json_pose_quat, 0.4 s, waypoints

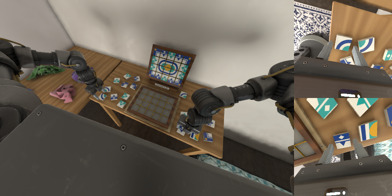R 337 -133 821, 0 0 -100, -22 -98 0, 58. L 391 481 822, 0 0 -100, 99 -10 0, 58. Base. Camera 116 23 1419, 51 17 -84, 33 -95 0
{"right": {"position": [0.337, -0.133, 0.821], "rotation": [0.001, -0.994, 0.111, 0.000], "gripper": 0.058}, "left": {"position": [0.391, 0.481, 0.822], "rotation": [0.000, -0.743, -0.669, -0.003], "gripper": 0.058}, "base": [0.000, 0.000, 0.000]}

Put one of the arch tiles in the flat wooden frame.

{"right": {"position": [0.336, -0.132, 0.820]}, "left": {"position": [0.391, 0.481, 0.800]}}
